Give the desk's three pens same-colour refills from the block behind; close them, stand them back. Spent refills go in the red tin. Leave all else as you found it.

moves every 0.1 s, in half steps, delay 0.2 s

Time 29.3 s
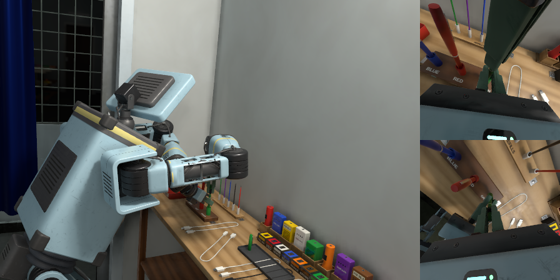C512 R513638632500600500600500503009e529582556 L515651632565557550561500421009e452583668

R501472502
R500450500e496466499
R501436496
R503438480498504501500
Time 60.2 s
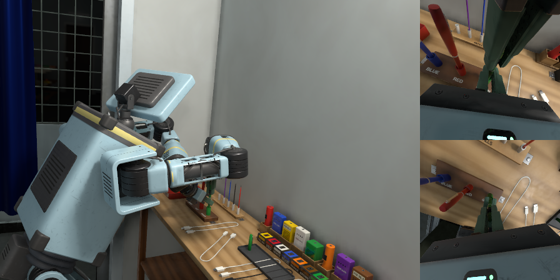C512 R513639632500600500586500449009e529581557 L515651632565557550561500421009e453578665

R500502500500608500500
R500502500498606501500e497486503
R500502500498606501500
R500502500500606500500 L501504502500500500500
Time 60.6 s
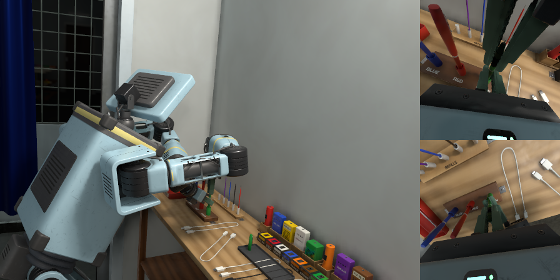C512 R513639632500600500521500402009e529580557 L515651632565557550561500421009e453578665

R500502500500606500500
R500502500498606501500
R500502500498608501500e496486501
R500502500500608500500
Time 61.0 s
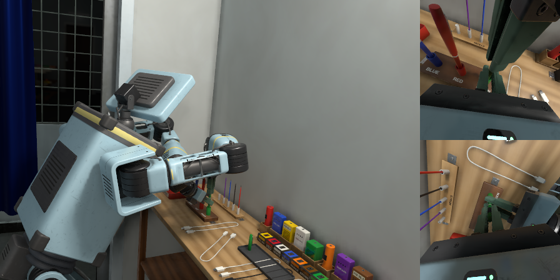C512 R513639632500600500444500417009e528577557 L515651632565557550561500421009e453578665

R500502500500606500500
R500502500498606501500
R500502500498606501500e494482502
R500502500500606500500
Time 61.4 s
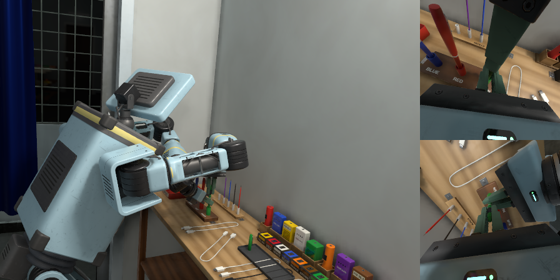C512 R513639632500600500401500483009e528575557 L515651632565557550561500421009e453578665

R500502500500606500500
R500502500498606501500
R500502500499608502500
R500502500501608502500e493480504
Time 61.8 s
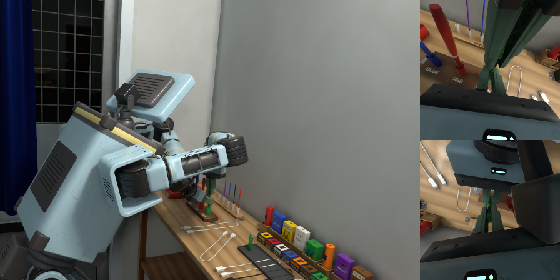C512 R513639632500600500420500560009e527571557 L515651632566557550561500421009e453578665

R500502500500606500500
R500502500498606501500
R500502500498606501500
R500502500500608500500
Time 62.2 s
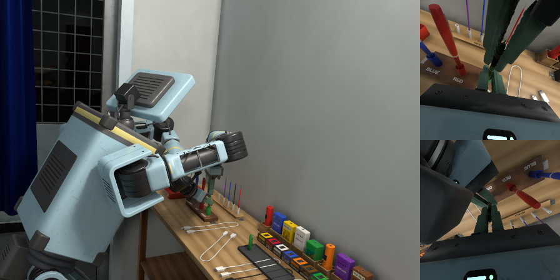C512 R513639632500600501488499599009e525567558 L515651632565557550561500421009e453578665

R500502500500606500500
R500502500498604501500e487476506
R500502500498570501500
R500502500500528500500
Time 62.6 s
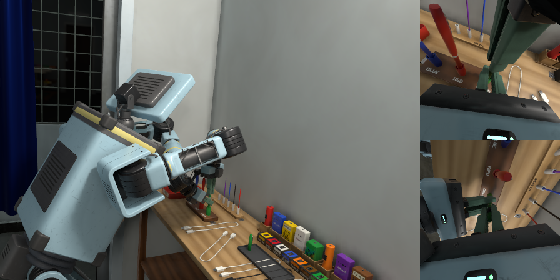C512 R513639632500600500564500577009e524564558 L515651632565557550561500421009e453578665

hold
hold
R502502499498498501510
R500502500498498501509
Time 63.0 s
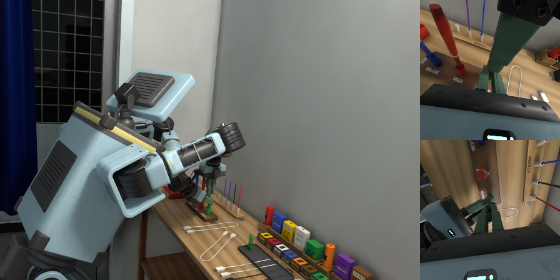C512 R513639632500600500585500553009e522561559 L515651632566557550561500421009e453578665

R501500502500498500500
R501500502500470500500
R502500501500432500500
R502500501502412499500
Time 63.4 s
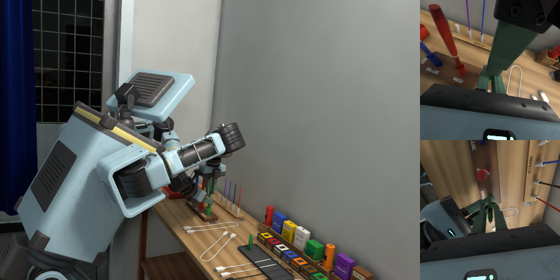C512 R513639632500600500584500554018e522562559 L515651632565557550561500421009e453578665

R500500500502408499500
R500500500500408500500
R500500500500410500500
R500500500500410500500
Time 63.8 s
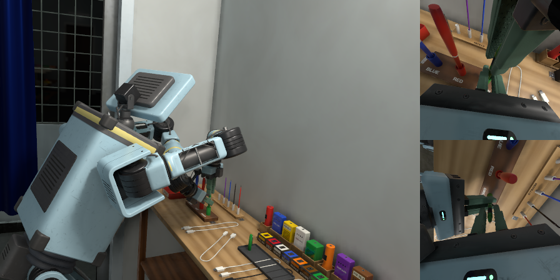C512 R513639632500600500540500592018e524565558 L515651632565557550561500421009e453578665

R501500502500408500500e503508497
R501502502500408500500
R500502500500408500500
R502500499500410500500
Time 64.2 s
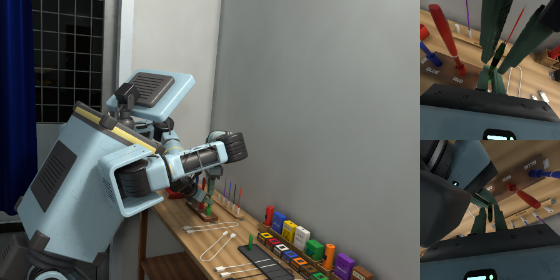C512 R513639632500600500472500596018e526569558 L515651632565557550561500421009e453578665

R502500499500412500500
R500500500500440500500
R501500502500476500500
hold
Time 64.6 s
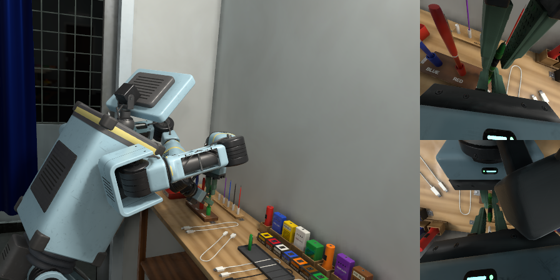C512 R513639632499600500417500556018e527572557 L515651632565557550561500421009e453578665

hold
R500500500500500500482
hold
hold
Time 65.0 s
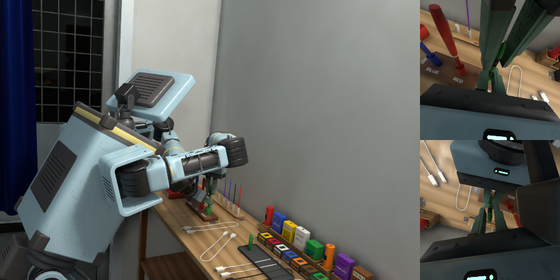C512 R513639632499600500412500547018e527572557 L515651632565557550561500421009e453578665

hold
R500502500500504500500
R500502500500532500500
R500502500500566500500
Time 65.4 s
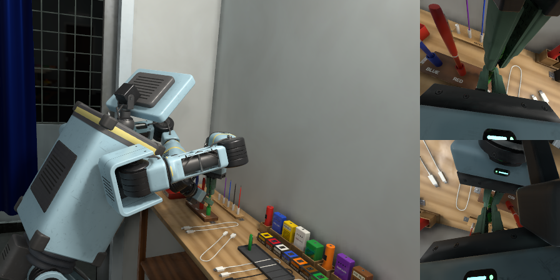C512 R513639632499600500412500547009e527572557 L515651632565557550561500421009e453578665

R500502500500584500500e494482502
R500502500500590500500
R501502502498590501500
R502502499498590501500
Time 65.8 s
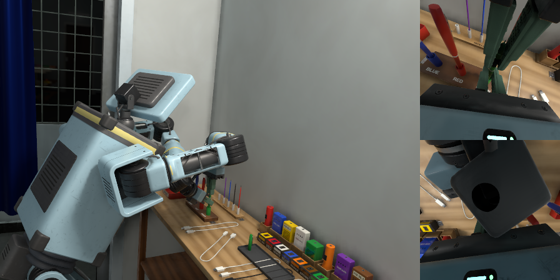C512 R513639632499600500445499584009e526570557 L515651632565557550561500421009e453578665

R502502499500590500500
R502502499500590500500
R502502499498590501500e491480505
R500502500498588501500
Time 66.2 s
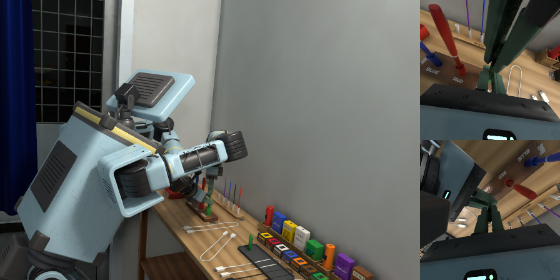C512 R513639632499600501511499599009e526568558 L515651632565557550561500420009e453578665

R500502500498560499500
R500502500500524500500
hold
hold
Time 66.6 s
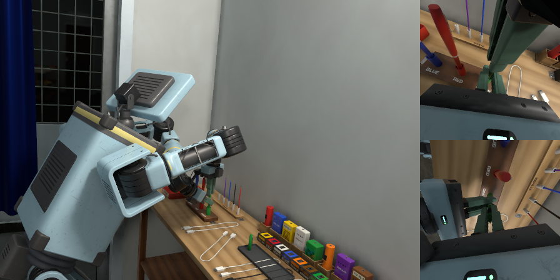C512 R513639632500600500558500581009e524564559 L515651632566557550560500420009e453578665

R500502500498500501510
hold
hold
hold
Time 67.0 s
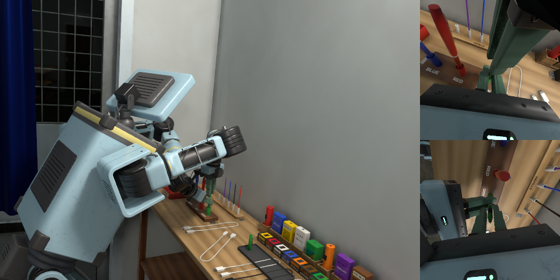C512 R513639632500600500559500581019e524564558 L515651632565557550561500420009e453578665

R502494501502496499500
R502484501502482499500
R500468500500462500500
R500446500500436500500
R504432493500414500509
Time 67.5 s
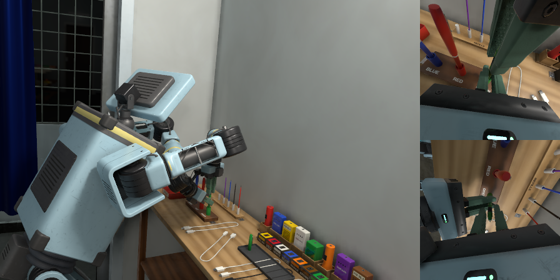C512 R513638632500600500554500584019e524564558 L515651632565557550561500421009e453578665

R515438473500400500500
R529456450500394500500
R544478427500394500500
R550492413500396500500e529512413
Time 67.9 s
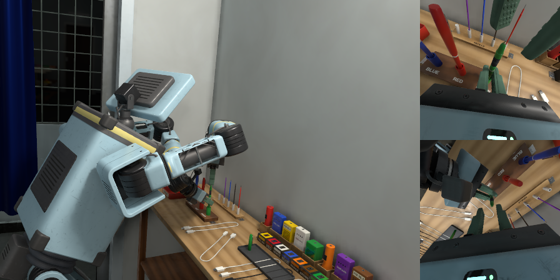C512 R515625629500600500496500600028e525561553 L515651632565557550561500421009e453578665

R553496410500398500500e524514410
R552496412500400500500e519518407
R548498413500402500500e515526415
R547498416499404498500e511534416
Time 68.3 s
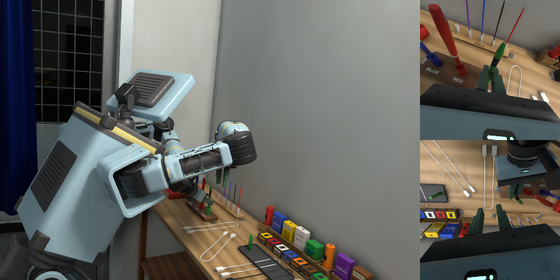C512 R525621611499600500426499568028e531564535 L515651632565557550561500421009e453578665

R544504423499402498500e506532426
R542508430498400501500e502528433
R539514441498400501500e499524444
R534524451500400500500e497524455
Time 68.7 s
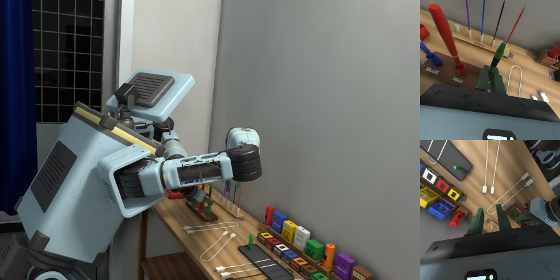C512 R535621592500600500400500500028e534571516 L515651632565557550561500421009e453578665

R529530456500400500500e497526461
R527532463500398500500e496522466
R525536466499396498500
R524538468499396498500
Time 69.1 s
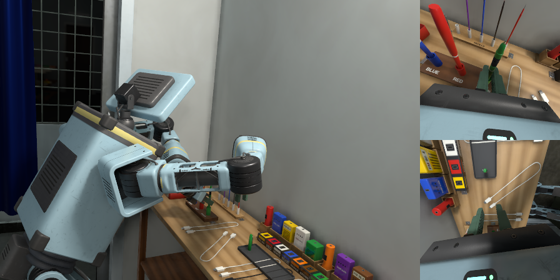C512 R543626581499600500427499431028e533576505 L515651632565557550561500421009e453578665

R524538468500396500500
R524538468500394500500
R524540468500398500500
R523548471499406498500
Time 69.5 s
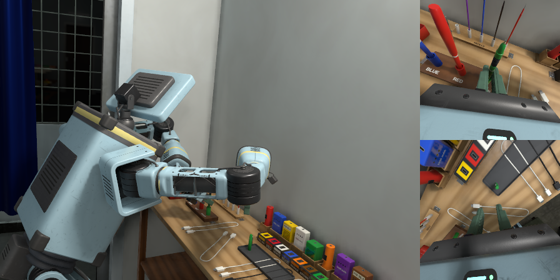C512 R548634573500600500497500400028e532582498 L515651632565557550561500421009e453578665

R519552478499426498500
R509544489500460500500
R503530497500486500500
R500514500
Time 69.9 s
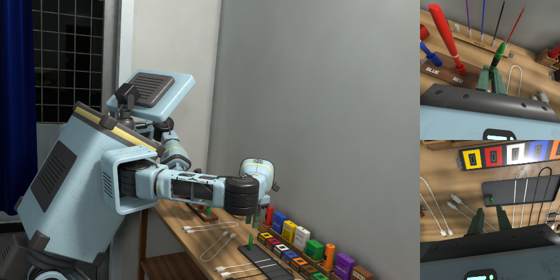C512 R553644567500600500561500421028e531588493 L515651632565557550561500421009e453578665

hold
hold
hold
hold
R501510502
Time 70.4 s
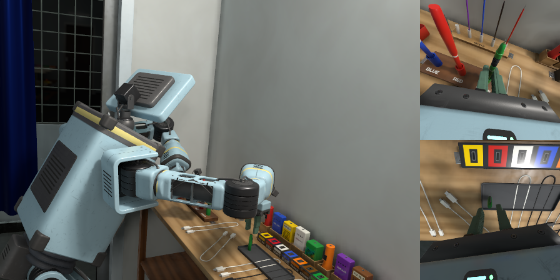C512 R553648566500600500566500425028e531589493 L515651632565557550561500421009e453578665

R501524502
R502538499
R500546500
R500540500e501506504
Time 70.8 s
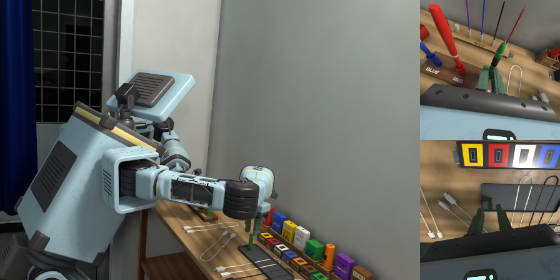C512 R553650566500600500566500425028e531590493 L515651632565557550561500421009e453578665

R500530500
R501514502
hold
hold
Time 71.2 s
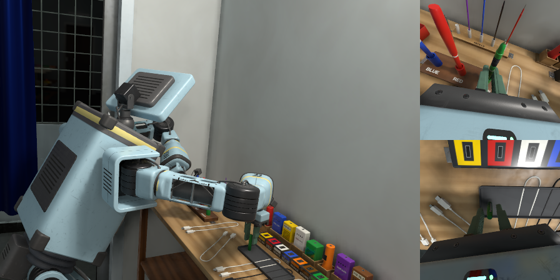C512 R553659566500600500566500425028e531592494 L515651632565557550561500421009e453578665

R500500500500500500472
hold
hold
hold
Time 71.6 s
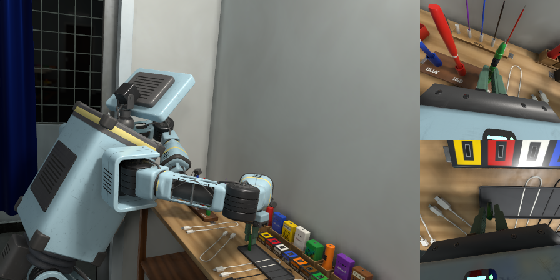C512 R553659566500600500566500425013e531592494 L515651632565557550561500421009e453578665

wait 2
R502488499
R502474501
R501448502
R497426505
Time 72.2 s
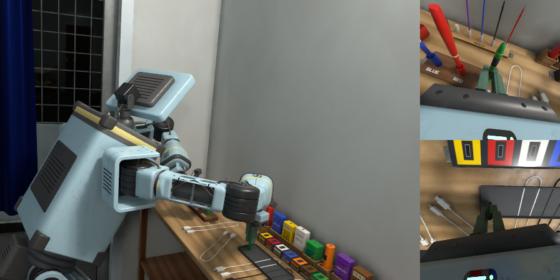C512 R553658566500600500566500425012e531592494 L515651632565557550561500421009e453578665

R490414515
R482410526
R474412539e509462533
R466418547e508458541
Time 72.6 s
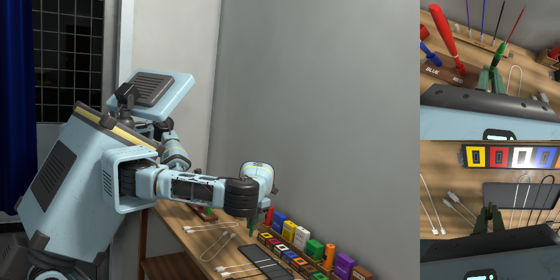C512 R552644568500600500566500425012e531587494 L515651632565557550561500421009e453578665

R462424555
R458430558
R457440567500496500500
R453456576500492500500
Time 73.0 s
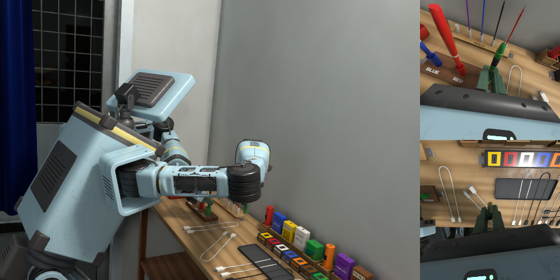C512 R545625578500600500566500425012e533579502 L515651632565557550561500421009e453578665

R451476583500488500500e504476578
R450492587501486502500e500480585
R451500589501486502500
R451504589500486500500
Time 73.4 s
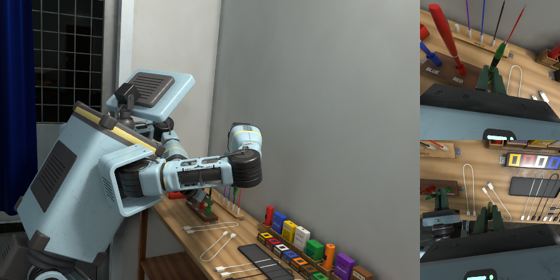C512 R535615594501600500570499429012e535573518 L515651632565557550561500421009e453578665

R451502589502484499500
R451502589502484499500
R454502586500486500500e475492586
R458504577500486500500e474492574
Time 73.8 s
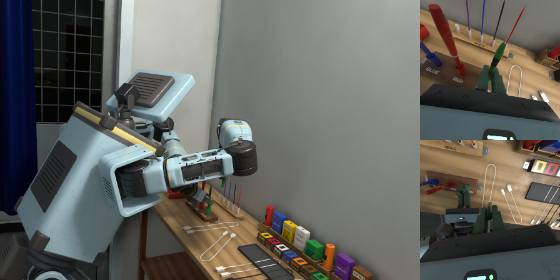C512 R525615611500600499577499436012e533571538 L515651632565557550561500421009e453578665

R469512557502490499500
R481520537502494499500
R492526517
R499524504
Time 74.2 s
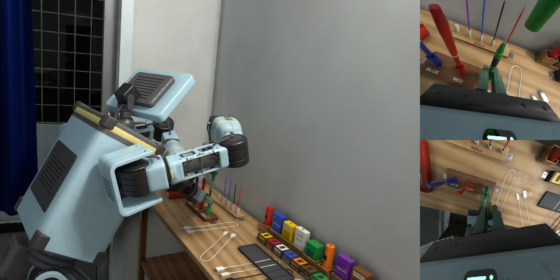C512 R514616630500600500584500445012e528570555 L515651632565557550561500421009e453578665

R500514500
hold
hold
hold
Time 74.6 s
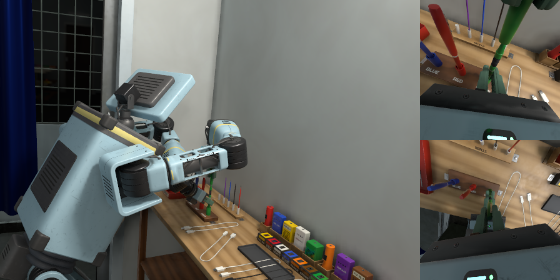C512 R513621632500600500584500446012e527573557 L515651632565557550561500421009e453578665

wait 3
R502506499
R502510499
R502516499
R500520500
R500522500
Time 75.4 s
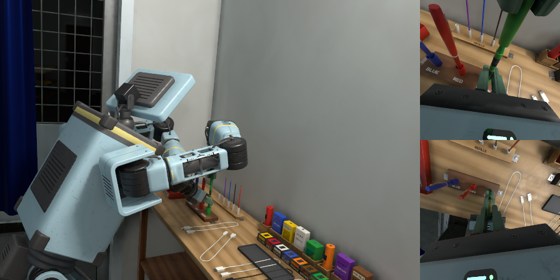C512 R514621632500600500584500446012e528573557 L515651632565557550561500421009e453578665

R500520500
R500512500
hold
hold
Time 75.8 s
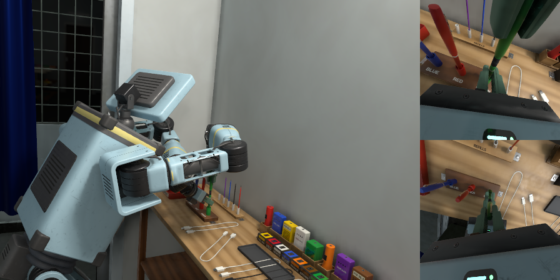C512 R513626632500600500584500446012e528575556 L515651632565557550561500421009e453578665

R502514501
R502526501
R500536500
R500538500
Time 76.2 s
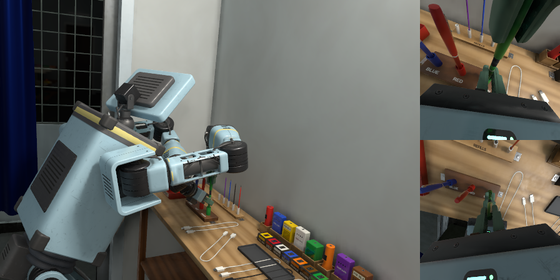C512 R513627632501600500584500446012e528576556 L515651632565557550561500421009e453578665

R502532499
R502526499
R502526499
R502534499
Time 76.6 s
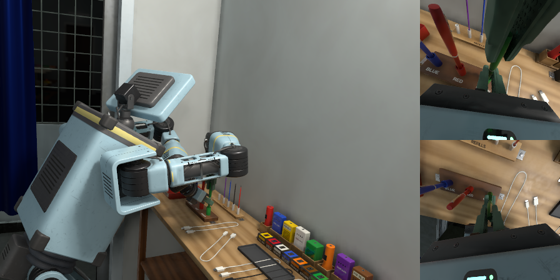C512 R513634632500600500584500446012e529580556 L515651632565557550561500421009e453578665

hold
R502532499
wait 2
R502524499
R502514499
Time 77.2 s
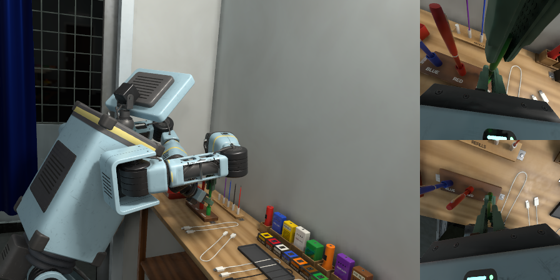C512 R513634632501600501584500446012e529580556 L515651632566557550561499421009e453578665

R502504499
R502496499
R502494499
hold
hold
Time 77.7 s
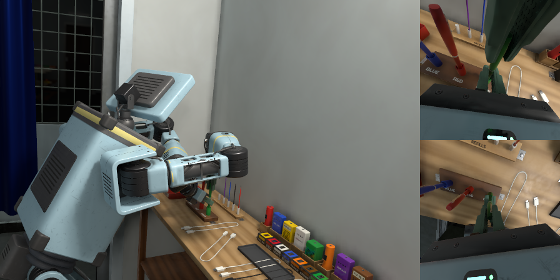C512 R513634632500600500584500446012e529580556 L515651632565557550561500421009e453578665

R500498500
R500502500498500501518 L501504502501500502521
hold
R500502500 L501502502500500500500
hold
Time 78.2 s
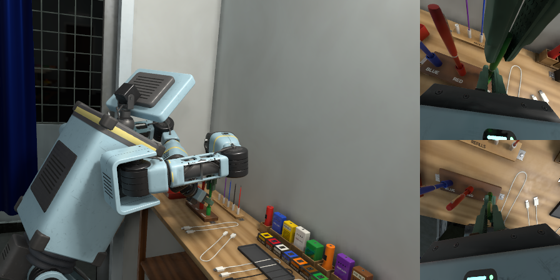C512 R514634632500600500584500446020e529580556 L515651632565557550561500420016e453578665

R500500500 L498498499
R500490500 L494494493
R500478500 L488488489
R500456500e498472499 L475476478
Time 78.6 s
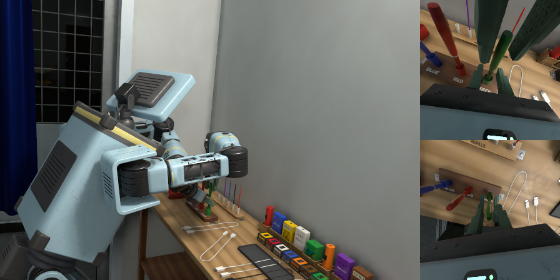C512 R514634632500600500584500446030e529580557 L515651632565557550561500420030e453578665

R497440505e490462503 L460468476e499488496
R484446530 L452472506e484474517
R469466557 L450482544e469472538
R464484569500498500500 L458492562e461480553
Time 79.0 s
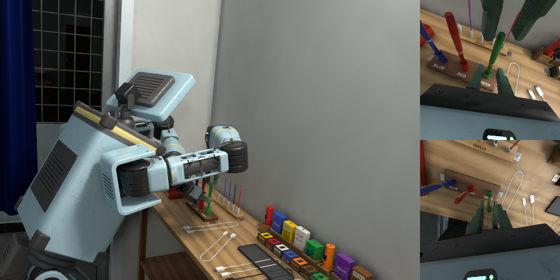C512 R514625632500600500584500446030e528575557 L509646628565557550561500420030e452576665

R466500562 L469500559e464490548
R478512540 L486504539
R492518517 L500508523
R501514504
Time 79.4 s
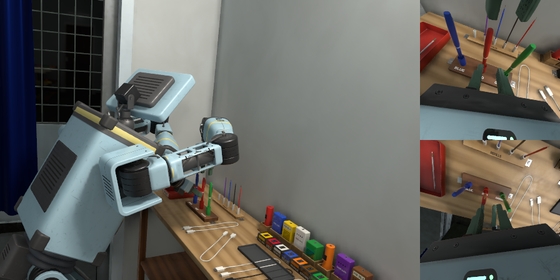C512 R506621645500600500585500447030e520572570 L500644639565557550561500420030e445571675

hold
L500500500
hold
hold
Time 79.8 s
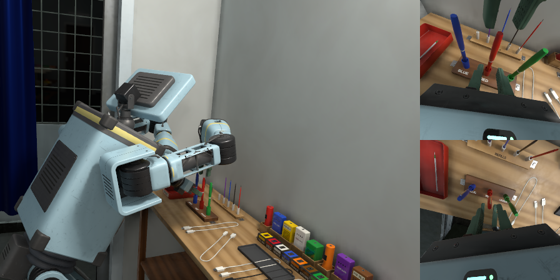C512 R506623647500600500585500447030e519574572 L500645642565557550561500420030e443571677

R500510500 L506506505500500500496
R498524501 L513512511
R498538501 L522522519
R499544498 L526526524
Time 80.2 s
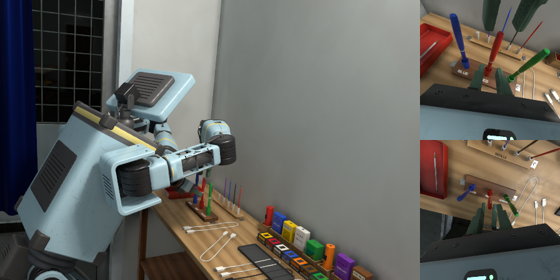C512 R505625647500600500585500447030e519574572 L501646643565557550561500420026e443572677

R499540498 L523522521e501510502
R500528500 L517516514
R500514500
R500502500 L503500503
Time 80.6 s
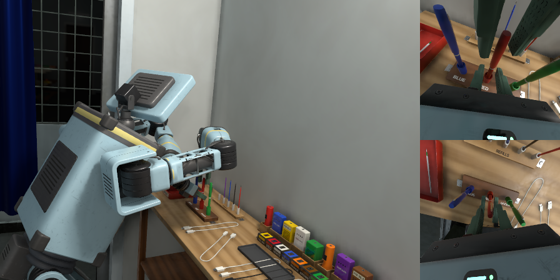C512 R505634647500600500585500447030e520579572 L506651647565557550561500421026e443575678

hold
hold
R500500500500500500470 L500500500500500500474
hold
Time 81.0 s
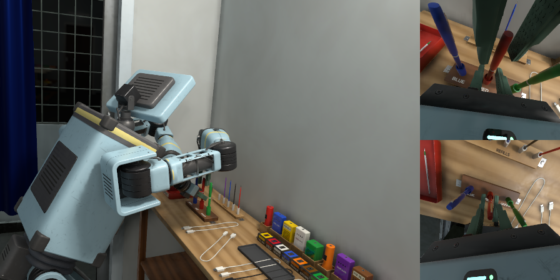C512 R505634647500600500585500447030e520580572 L507651648565557550561500420026e443575678

hold
hold
R500498500
R500490500
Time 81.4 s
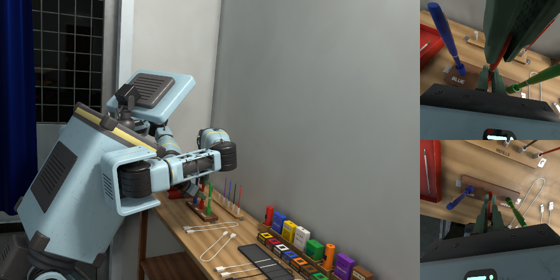C512 R505634647500600500585500447012e520580572 L507651648565557550561500420009e443575678

R500478500
R500468500
R501460502
R501460502
R500476500 L498502501
